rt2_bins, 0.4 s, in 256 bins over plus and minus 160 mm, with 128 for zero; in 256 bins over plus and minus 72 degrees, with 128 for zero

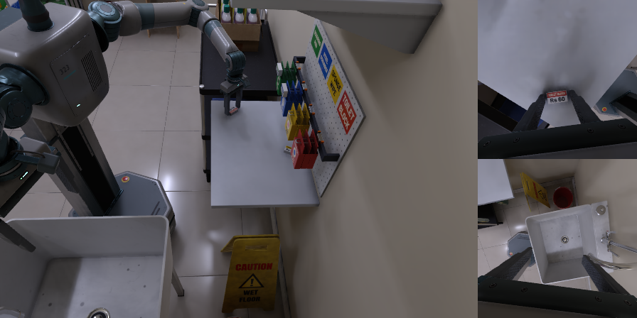R 387 -461 406, 0 0 -100, 0 -100 0, 128. L 530 395 22, 0 0 -100, -45 -89 0, 64. Base. Camera 803 -638 974, -13 61 -78, 96 28 7

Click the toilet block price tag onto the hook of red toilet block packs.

0 128 128 128 128 128 128 0 127 128 127 128 128 128 207 128 128 128
